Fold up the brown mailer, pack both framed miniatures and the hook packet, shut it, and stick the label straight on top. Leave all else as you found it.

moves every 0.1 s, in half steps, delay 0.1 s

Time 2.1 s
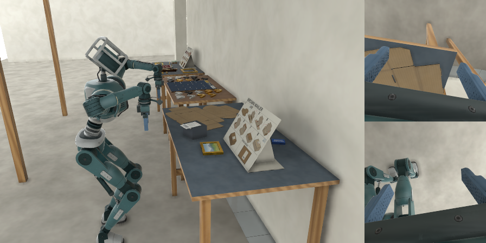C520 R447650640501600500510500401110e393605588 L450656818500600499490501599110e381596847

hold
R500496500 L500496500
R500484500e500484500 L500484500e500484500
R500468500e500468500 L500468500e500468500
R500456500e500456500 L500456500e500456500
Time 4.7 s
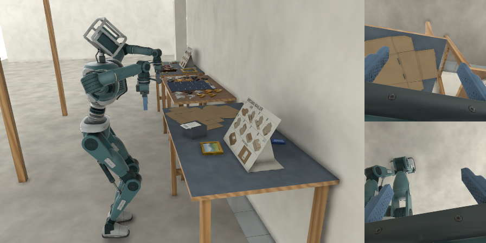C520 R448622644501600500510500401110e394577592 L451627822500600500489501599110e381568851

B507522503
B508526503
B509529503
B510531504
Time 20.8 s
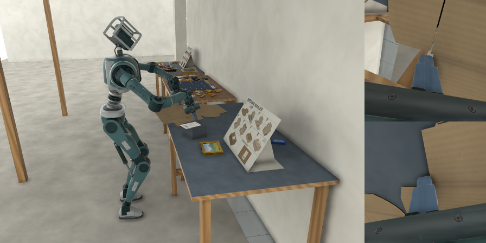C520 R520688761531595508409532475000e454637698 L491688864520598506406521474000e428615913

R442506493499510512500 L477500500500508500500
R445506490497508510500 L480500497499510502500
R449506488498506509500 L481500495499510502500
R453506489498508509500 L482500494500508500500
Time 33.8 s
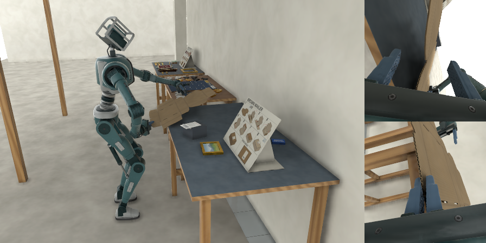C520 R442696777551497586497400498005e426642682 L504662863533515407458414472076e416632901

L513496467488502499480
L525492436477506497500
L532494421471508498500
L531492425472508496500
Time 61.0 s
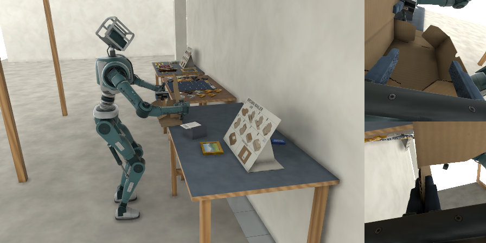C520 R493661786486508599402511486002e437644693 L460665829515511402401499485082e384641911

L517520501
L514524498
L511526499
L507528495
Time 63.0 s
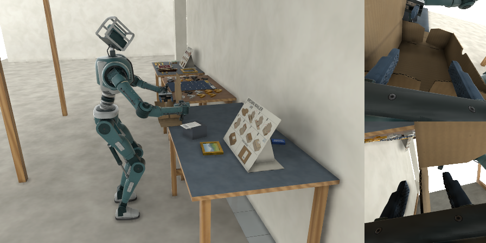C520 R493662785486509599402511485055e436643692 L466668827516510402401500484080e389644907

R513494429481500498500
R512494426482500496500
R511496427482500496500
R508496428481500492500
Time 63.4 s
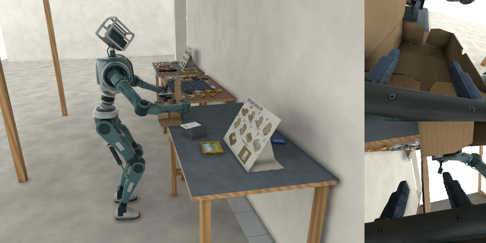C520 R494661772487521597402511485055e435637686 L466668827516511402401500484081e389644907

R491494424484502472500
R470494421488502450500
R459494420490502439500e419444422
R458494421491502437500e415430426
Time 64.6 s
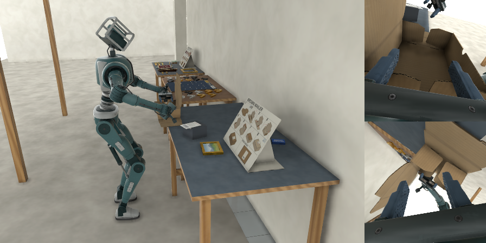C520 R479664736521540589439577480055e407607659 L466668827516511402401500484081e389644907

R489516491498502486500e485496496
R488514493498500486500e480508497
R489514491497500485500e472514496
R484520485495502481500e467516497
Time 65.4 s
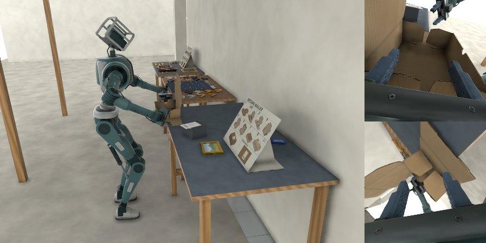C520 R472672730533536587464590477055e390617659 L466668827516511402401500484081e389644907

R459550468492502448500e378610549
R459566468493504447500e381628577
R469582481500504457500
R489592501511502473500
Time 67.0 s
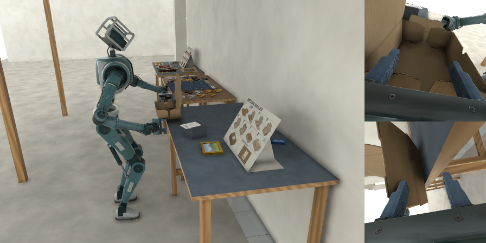C520 R467683743547520586504597475055e373645675 L466668827516511402401500484081e389644907

R506442548481494498500e553436445
R505450555480492500500
R505458562480490500500
R503470558480492500500
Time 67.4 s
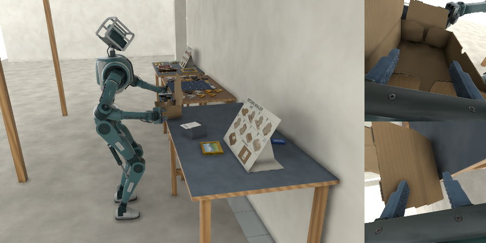C520 R468671753543532584506592462055e388630664 L466668827516511402401500484081e389644907

R503482548484494500500e590436482
R503490538487496500500e569460496
R502492540489496501500
R504496546486494502500
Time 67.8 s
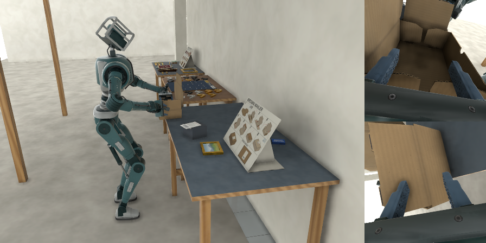C520 R468667763540541582508587452055e405620662 L466668827516511402401500483081e389644907

R509500553484494500500
R511508557480496500500
R513520555470498497500
R516526548459500494500
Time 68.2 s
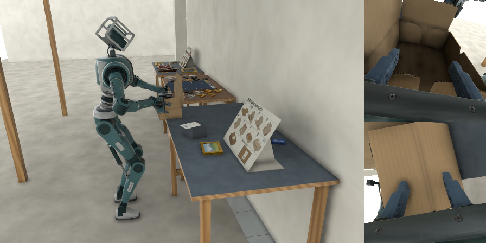C520 R470667774536552577510580441054e410636670 L466668827517511402401500483081e389644907

R520522533456502491500
R521518519458502492500
R518516509459500494500
R515516507465500496500
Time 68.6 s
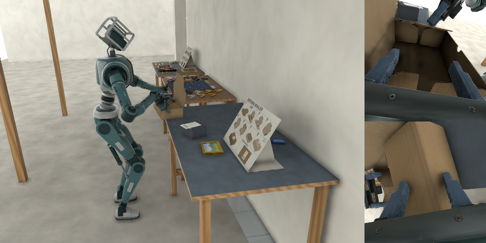C520 R473671780540568561513562422055e418645680 L466668827516511402401500483081e389644907

R509512502480500497500
hold
R501504498
hold
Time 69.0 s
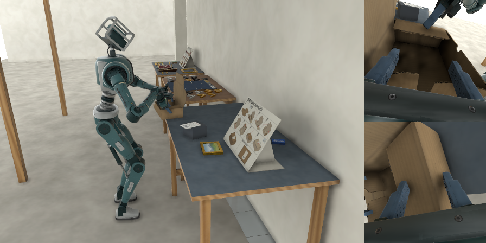C520 R475672780541576550515549414055e423648686 L466668827516511402401500483081e389644907

R508506506493496499500
R525512514480486497500
R534520519468480493500
R525524514463488492500
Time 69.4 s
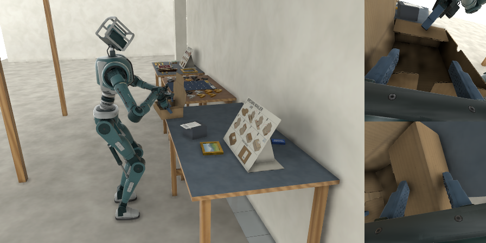C520 R477673781540579547519543412055e427648689 L466668827516511402401500484081e389644907

R509528507463496489500
R500530503465500490500
R499532502466500491500
R500532500469500491500
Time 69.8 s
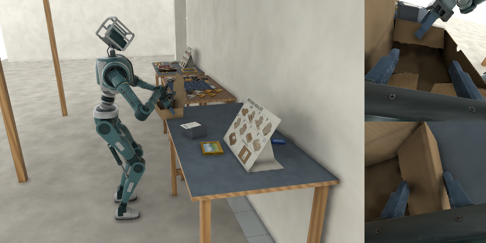C520 R480679783544586525526515405055e436650701 L466668827516511402401500484081e389644907

R500528500475500493500
R500524500
R502518501
hold
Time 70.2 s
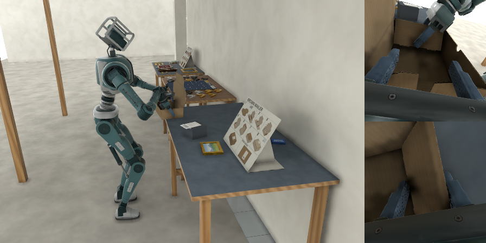C520 R479684784547587513527500404055e437652705 L466668827516511402401500484081e389644907

hold
hold
R503500490498500499460
R506498482498500499460
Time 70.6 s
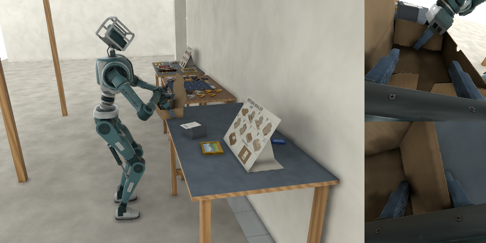C520 R479685783547587513527500404055e436652704 L466668827516511402401500484081e389644907

R508498476500502500460
R509498479500502500460
R507500485500500500467e501488483
R508500483
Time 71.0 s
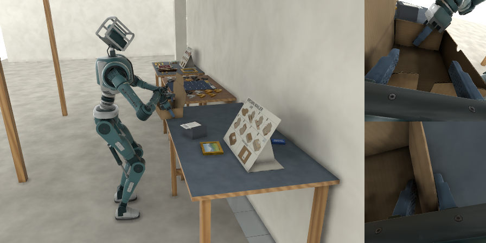C520 R480685780547587514527501404028e436651702 L466668827516511402401500484081e389644907

hold
R501504498
hold
hold
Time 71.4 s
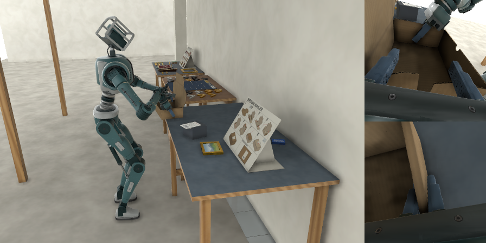C520 R481684778547587513527500404009e436649700 L466668827516511402401500484081e389644907

L496502502503500502474
L493484509501498506500
L481472541491484521500
L469466575479470540500
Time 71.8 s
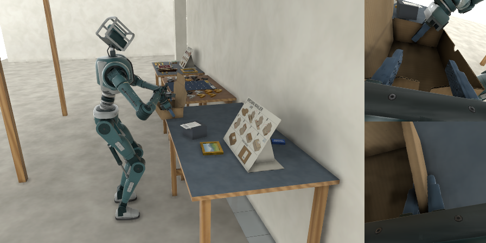C520 R481684778547587513527500404009e436649700 L464665831519510402402493480061e385641910

L462472594475464549500
L460474596472462552500
L454484591472462552500e421408540
L444494588471462551500e434390535
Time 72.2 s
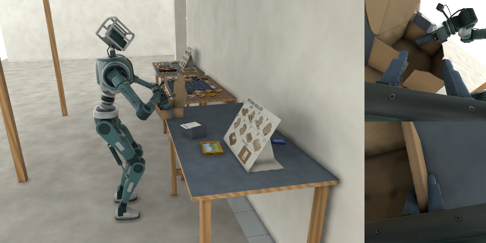C520 R481684778547587513527500404009e436649700 L456660848540504408417459462055e370631918

L438504586471462551500
L437512580473462550500
L443530572473462550500
L451550566473462550500
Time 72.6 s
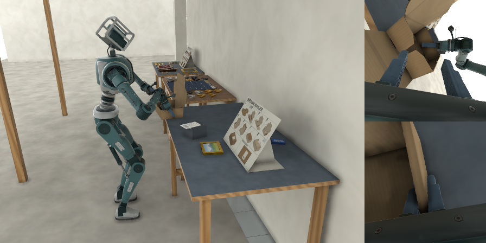C520 R481684778547587513527500404009e436649700 L443662866562507422452425455055e361606924

L459570559472462549500
L467586553472464549500
L478598538472470542500
L490606525473476532500
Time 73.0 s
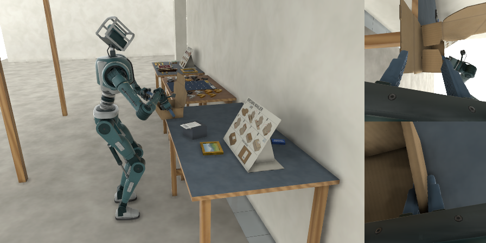C520 R481684778547587513527500404009e436649700 L436678878577518438493407465055e362600925

L507608508475486516500
L520600490478496503500
L531564471486500499500
L537522456
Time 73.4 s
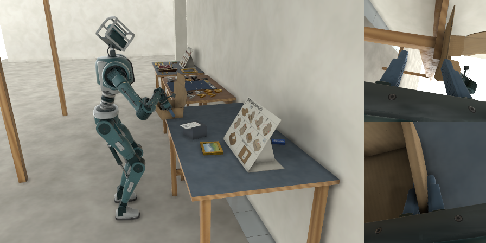C520 R481684778547587513527500404009e436649700 L438699879580514441505402483055e355624919

L540502452
L536494454
L523468470503500500500
L510440487504500501500
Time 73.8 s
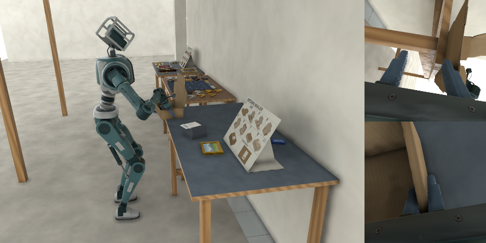C520 R481684778547587513527500404009e436649700 L445699869580514441505401484055e357633915

L505426494508500503500
L507428488509502502500
L512430479512506504500
L515432471513508505500
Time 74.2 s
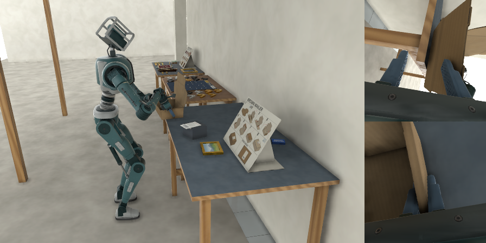C520 R481684778547587513527501404009e436649699 L447684867579519441506403478055e356621920

L518438464515510507500
L520446458517512508500
L524452450520514510500
L523462447520514510500
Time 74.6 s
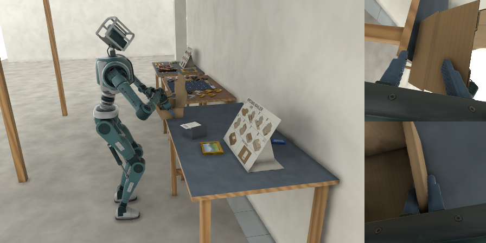C520 R481684778547587513526501403009e436649699 L450672858573531438510407465055e360609923

L518476461512510507500
L513488477506504505500
L508496486505502504500
L507498485503504502500
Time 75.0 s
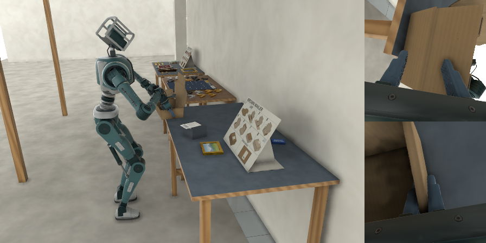C520 R481684778547587513526500403009e436649699 L453667851567540437512411456055e363609924

L507498485503504502500
L507498488503504502500
L508496486503502502500
L507496485503502502500
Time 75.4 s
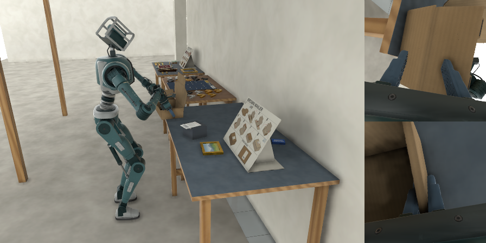C520 R481684778547587513526500403009e436649700 L455666848565542437512412454055e367608924

L507496485505504504500
L510496485505504504500
L516498477506504505500
L516500470508506506500
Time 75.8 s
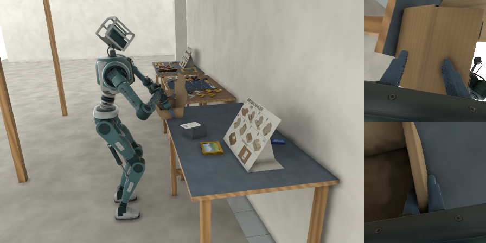C520 R481684778547587513526500403009e436649700 L457665844562546437514414451055e375605925

L517502468511506506500
L519506466515504507500
L522518462525502510500
L527526463537502511500
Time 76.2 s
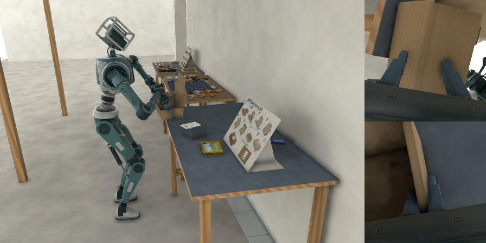C520 R481684778547587512525500403009e436649700 L460666838558554439516419443055e386601924

L527522475541500512500e610454459
L526516490541500512500e588464459
L521516499540500511500e573472458
L517516501534500509500e561480461
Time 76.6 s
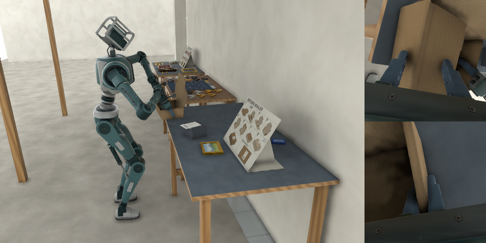C520 R481684777547587511525499403009e436649700 L464670834552574457521441422055e406593916

L510510500521500506500e536488477
Le513500490
hold
hold
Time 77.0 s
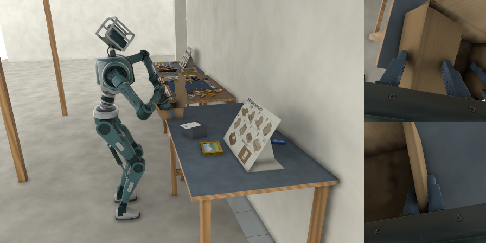C520 R481684778547587512525499403009e436650700 L466672834549581467523452415055e414590911

hold
L511510499515502504500e526498483
L519518495529504508500e551500464
L518524494537502508500e562508450
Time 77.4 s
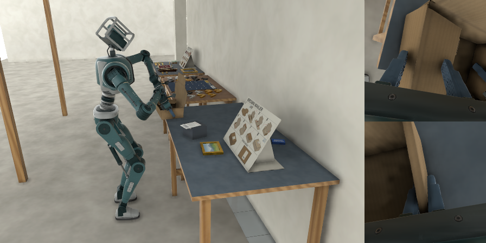C520 R481684778548587511525499403009e436649700 L468673833547585475523461411055e419589908

L508528493538500510500e563504445
L504534495535500510500e561502441
L504534495532502507500e556500438
L501538496529502508500
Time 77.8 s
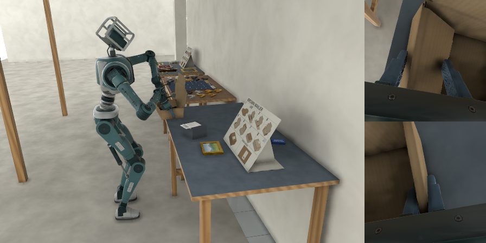C520 R481684778547587511525499403009e436649700 L468677833541591495524484404055e428589899

L501540496525500507500
L501536496515500504500
L500528497e507530495
hold
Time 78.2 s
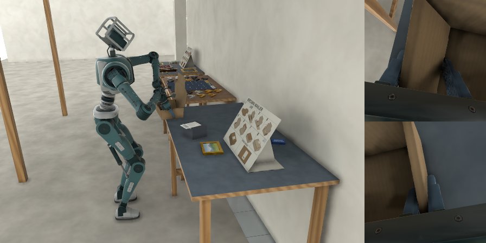C520 R481684778547587512526499403009e436649700 L468684833538592511525501403056e437591888

hold
hold
L498502506497500500490
L496502515497500500490
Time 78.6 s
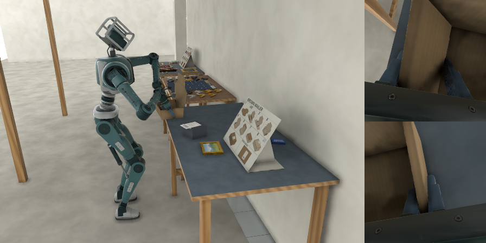C520 R481684778547587512526499403009e436649700 L468685833538592510524501403056e437593889

L497500520500500500490
L498500519500502500490e484506523
L496500518500502500490e482514526
L496500515500502500490e483514525
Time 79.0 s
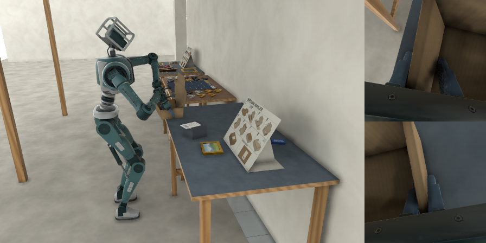C520 R481684778547587512525499403009e436650700 L468685836537592509525500403037e434594892

L500500510501502498463e491508511
L501502506e496504505
hold
R500500500500500500500 L500500500500500500500
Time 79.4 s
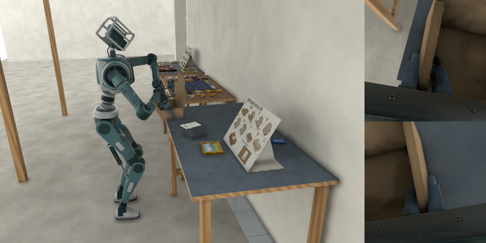C520 R481684778548587512526499403009e436649700 L467685839537593510526500403009e432595896

hold
hold
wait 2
R502500504 L504502495
R512498504500502500500 L516502495498504499500
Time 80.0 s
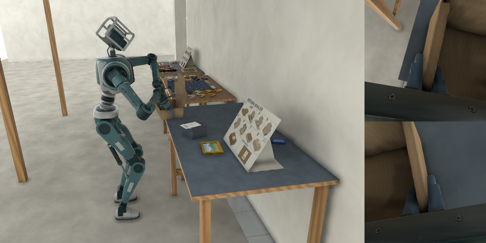C520 R481684778548587511525499403009e436649700 L467685839536593510526500403009e432595896

R523498506 L534500499500506497500
R535498507503506500500 L551500499500508497500
R542498508503506500500 L561502500500510497500
R545496507500506500500 L563502501500510497500
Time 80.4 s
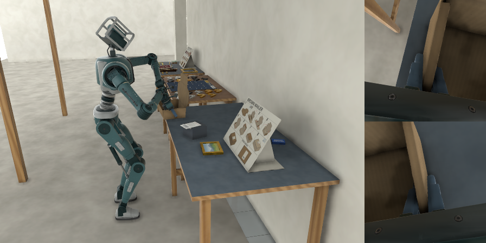C520 R486684778548587510522499402009e437649701 L474685839537593509523500403009e433595895

R542496508500506500500 L560502501500510497500
R532498507 L548502500500508497500
R524498508503502500500 L534502499500506497500
R512498507 L518502496
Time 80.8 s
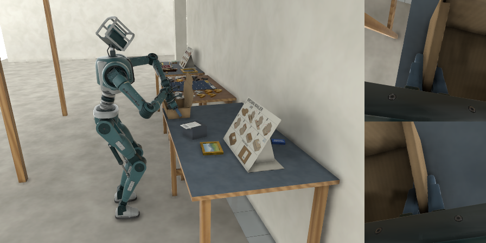C520 R494684778548587507518498402009e440649705 L485685840537593507518500402009e434595892

L508502496
hold
hold
R501498506 B500498500
B500494500
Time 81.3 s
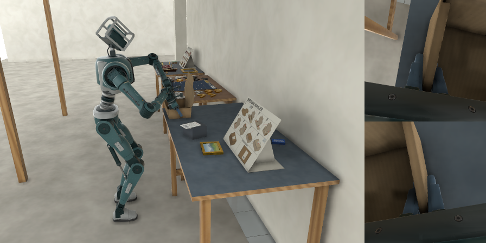C520 R495684778548587507517499401009e440649706 L486685840537593507517500402009e435595892

B500487500
B500480500
B500474500
B500470500
